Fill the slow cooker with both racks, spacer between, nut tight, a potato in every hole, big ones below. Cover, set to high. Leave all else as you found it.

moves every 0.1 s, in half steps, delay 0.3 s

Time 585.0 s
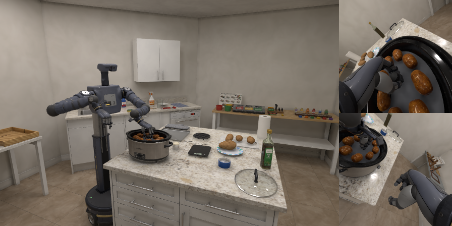C513 R386608601500600500589500455022t515521624i515573626m507543574r490540566l479539559e286579611 L457640631510599498407510535020t515471624i524437626m505435625r490458556l478459551e443599720

Lt500504500i500494500m501496500r500502507l501503504
Li500499500l501502505
L502500501499498502500m500502500r500500504l500500503
L502492501500488507500r500500502l500499503
L500486500501480510500r500500502l500500502
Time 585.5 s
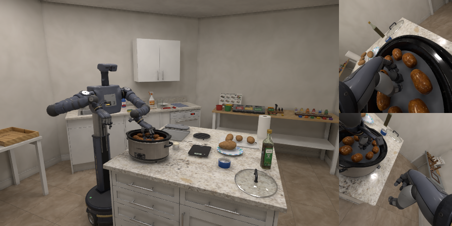C513 R386608601500600500589500455022t515521624i515573626m507543574r490540566l479539559e286579611 L457640631509600499407509535038t514479624i524427626m506426625r490459560l478460554e443599720

L500482500500478512500
L500486500500480512500
L500490500500488507500r500500501
L502496501
hold
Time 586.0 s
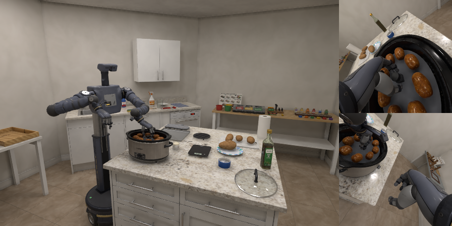C513 R386608601500600500589500455022t515521624i515573626m507543574r490540566l479539559e286579611 L457638631503600500403503523036t514479624i524428626m506428625r490460565l478461559e441598718

hold
hold
hold
L501502498
L502504497
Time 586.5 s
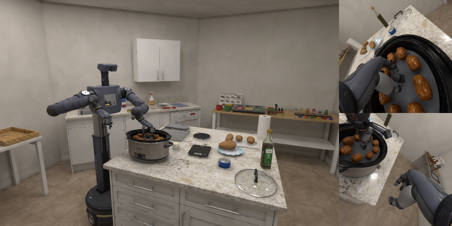C513 R386608601500600500589500455022t515521624i515573626m507543574r490540566l479539559e286579611 L457637631500600500402500518036t514479624i524428626m506428625r490460566l478461559e440597716

hold
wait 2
L499498502t501495500i500506500m500505500
L501496503
Lt500495500i500506500m500505500
Lt500496500i500506500m500505500
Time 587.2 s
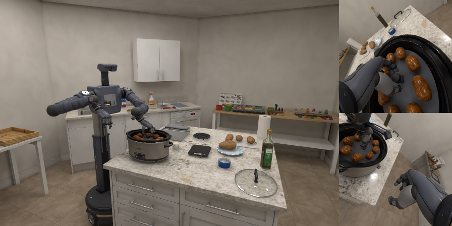C513 R386608601500600500589500455022t515521624i515573626m507543574r490540566l479539559e286579611 L457637630500600500402500518036t514479624i524428626m506428625r490460566l478461559e439597716

Lt500496500i500506500m500505500
Lt500496500i500504500m500501500
L497500501t500494498i499504498m500504498
Lt502481494i498510496m500509496r500500497l501500498
Lt503470488i497516494m499516493
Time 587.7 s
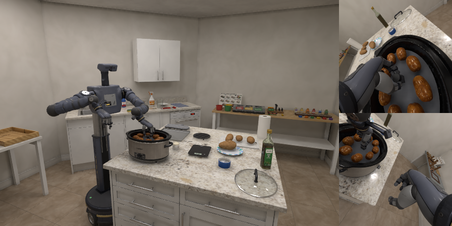C513 R386608601500600500589500455022t515521624i515573626m507543574r490540566l479539559e286579611 L458637631500600500402500518023t515473625i524436626m506434626r490460566l478461559e440597716

Lt503469487i497517494m499517493r500500497l501499497
Li497518494r500500497
Lm500517493r500500497l501500498
Lr500500497l500500498
Lr500500497l500500498
L499500502500504500500
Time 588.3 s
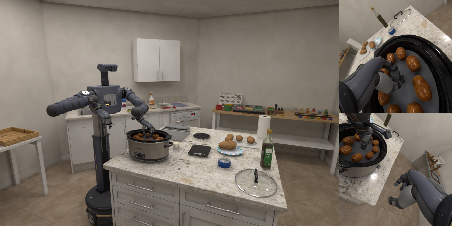C513 R386608601500600500589500455022t515521624i515573626m507543574r490540566l479539559e286579611 L457637630500600500402500518019t515470624i524437625m506434625r490460562l479460556e440597716

L499500502500516500500r500499497l500499498
L499498502500528500500
L499498502500534500500
L499498502500536500500r500499499l500499498
L499498502500536500500e525498528
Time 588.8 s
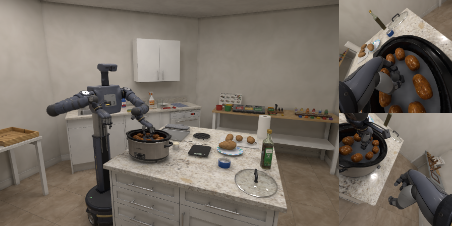C513 R386608601500600500589500455022t515521624i515573626m507543574r490540566l479539559e286579611 L457637631500600500403500526019t515470624i524437626m507434625r490459558l479460553e441597717

L500498500499530502500
L500498500499522502500r499499499
L500498500500514500500
L500498500500512500500
L500498500500512500500
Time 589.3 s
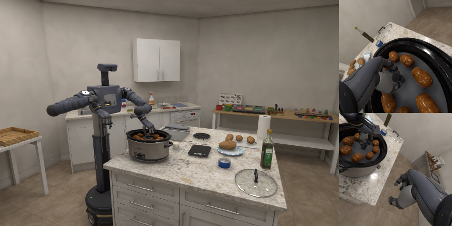C513 R386608601500600500589500455022t515521624i515573626m507543574r490540566l479539559e286579611 L457637631500600500416500554019t515471624i524437626m507435625r490458557l478458551e447598724

L499498502500512500500
L499498502500518500500
L500498500500528500500
L500498500500532500500
L500498500500528500500
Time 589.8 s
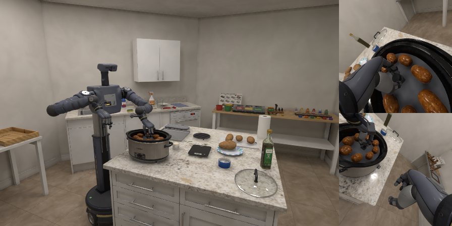C513 R386608601500600500589500455022t515521624i515573626m507543574r490540566l479539559e286579611 L457637631500600500423500564019t515471624i524437626m507435625r490458556l478458551e448598726

L500498500499520502500
hold
hold
L500498500500510500500
L500498500500522500500
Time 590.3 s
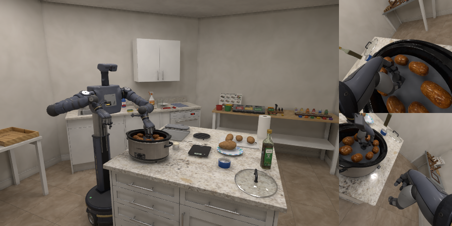C513 R386608601500600500589500455022t515521624i515573626m507543574r490540566l479539559e286579611 L457637631500600500440500580019t515471624i524438625m507435625r490458556l478458551e451598730

L500498500500532500500
L500498500500536500500
L500498500500536500500
L500498500500536500500
L500498500500536500500e509488505
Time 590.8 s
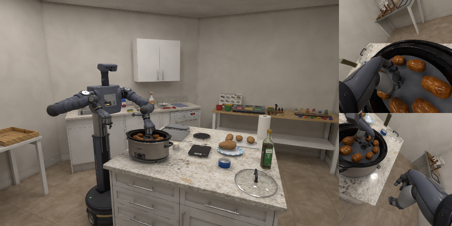C513 R386608601500600500589500455022t515521624i515573626m507543574r490540566l479539559e286579611 L457637631500600500456500590019t516471624i524438625m507436625r490458556l478458551e452598732

L500498500500536500500t502468487i498515494
L500498500500526500500
L498498499500514500500
L498498499500508500500
L498498499500508500500
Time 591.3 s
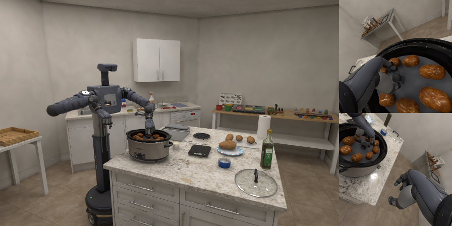C513 R386608601500600500589500455022t515521624i515573626m507543574r490540566l479539559e286579611 L457637631500600500487500599019t516471624i524438625m507436625r490458556l478458551e454596734

L498498499500508500500
L498498499500506500500
L498498499500504500500
hold
hold
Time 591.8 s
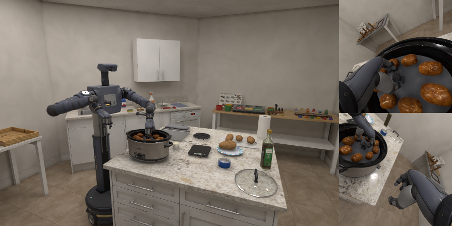C513 R386608601500600500589500455022t515521624i515573626m507543574r490540566l479539559e286579611 L457637631500600500495500600019t516471624i524438625m507436625r490458556l478458551e454596734

L498498499500512500500
L498498499500524500500
L500498500500530500500
L500498500500534500500
L498498499500538500500
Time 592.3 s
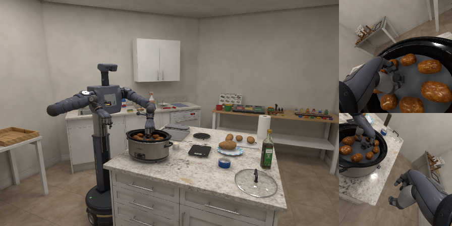C513 R386608601500600500589500455022t515521624i515573626m507543574r490540566l479539559e286579611 L457637631500600500502500600019t516471624i524438625m507436625r490458556l478458551e454596734

L498498499500536500500
L498498499500528500500
L498498499500518500500
L498498499500514500500
L498498499502512501500
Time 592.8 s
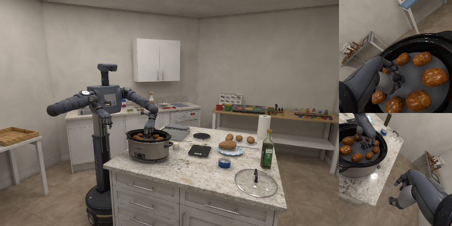C513 R386608601500600500589500455022t515521624i515573626m507543574r490540566l479539559e286579611 L457637631500600500533500594019t516471624i524438625m507436625r490458556l478458551e453595730

L498498499502512501500
L498498499500512500500
L498498499500510500500t499468487
L498498499500510500500
L498498499500508500500
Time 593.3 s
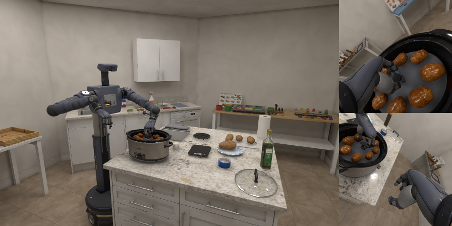C513 R386608601500600500589500455022t515521624i515573626m507543574r490540566l479539559e286579611 L457637631500600500545500589019t517472624i524438625m507437625r490458556l478458551e451593727

L498498499500508500500
L498498499500508500500
L498498499500508500500
hold
Lt498468487m499514494
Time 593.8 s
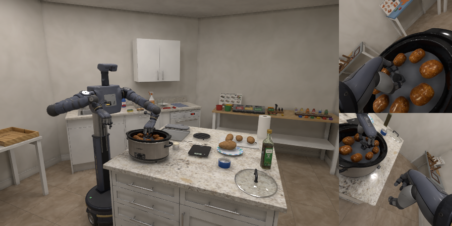C513 R386608601500600500589500455022t515521624i515573626m507543574r490540566l479539559e286579611 L457637631500600500552500585019t517472624i524438625m507437625r490458556l478458551e450592725

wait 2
Lt498483495i499507498m500507497
Lt501500500i500501500m501500500
Lt500501500i500498500m500499500
Lt500502500i500497500m500497500
Lt499502500i500496500m500496500
Lt499504499i500493500m500494500r500501502l500501501
Lt498503500r501503503l501503503
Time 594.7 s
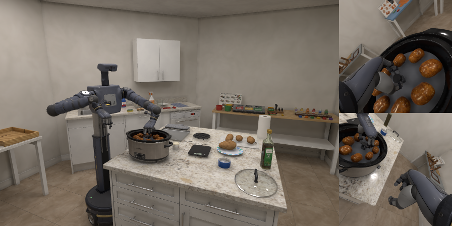C513 R386608601500600500589500455022t515521624i515573626m507543574r490540566l479539559e286579611 L457637631500600500554500584024t518475625i525437625m507436625r490458556l478458551e449592724

Lt498502500i499496500r500502506l501502505
Lt498500500r500501504
Lt499499500r500500503l500500503
L500500500500484500500r500500502l500499503
L500500500500452500500r500500502
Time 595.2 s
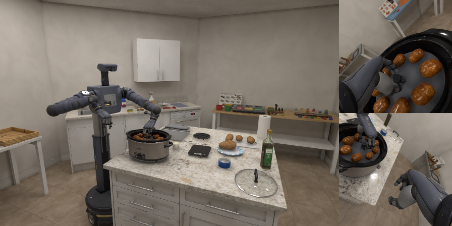C513 R386608601500600500589500455022t515521624i515573626m507543574r490540566l479539559e286579611 L457637630500600500554500584034t516479624i524430625m507429625r490460561l479461554e449592724

L499502502500428500500r500500502l500500502
L499500502500418500500r500500502
L499498502500414500500r500500502
L498498499500412500500l501500501
L498500499500410500500
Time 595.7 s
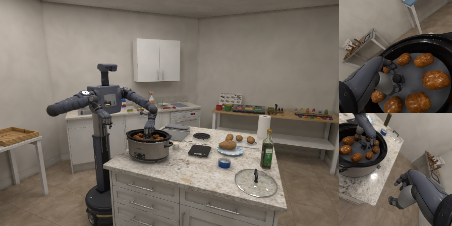C513 R386608601500600500589500455022t515521624i515573626m507543574r490540566l479539559e286579611 L457637631500600501518499598033t515478624i524429625m507429625r490460564l478460558e453595730

L498502499500406500500
L500500500500402500500
L498498499500406500500
L498500499501416498500t500498500i500503500m500503500
L500500500503446499500t500495500i500505500m500505500
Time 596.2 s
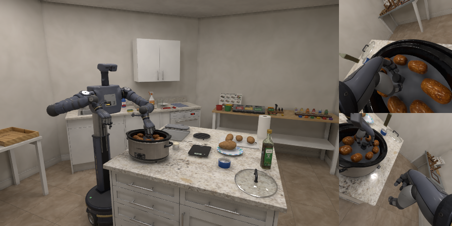C513 R386608601500600500589500455022t515521624i515573626m507543574r490540566l479539559e286579611 L457637631500600500438499579033t515478624i524429625m507429625r490460566l479460559e452598731

Li500505500
L502500501500496500500t499496500i500505500m499500500
Lt499496500i500505500
Lt500499500i500505500m500499500
Lt500497499i500502499m500503499
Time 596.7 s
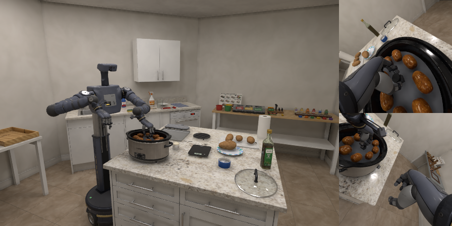C513 R386608601500600500589500455022t515521624i515573626m507543574r490540566l479539559e286579611 L457637630500600500408500539025t516474624i524434625m507432626r490460566l479460559e444598721

Lt501486496i499507497m500508497r500499498l500500499
Lt502476491i498512495m499513495r500500497l500500497
Lt503473490i498513495m500513495
Lt502478493i498510497m500510497r500500497
Li498511497m500511496r500500497l501499498
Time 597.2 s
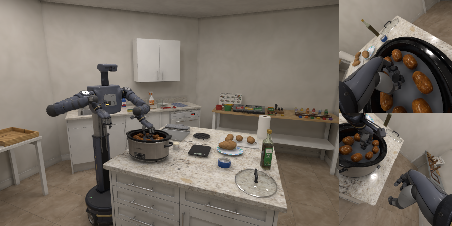C513 R386608601500600500589500455022t515521624i515573626m507543574r490540566l479539559e286579611 L457637630500600500408500539021t515471624i524437625m506433625r490460565l479460559e444598721

Ll501499498
Lr500500497l500499498
hold
Lr500499497l500500498
hold
Ll500499498
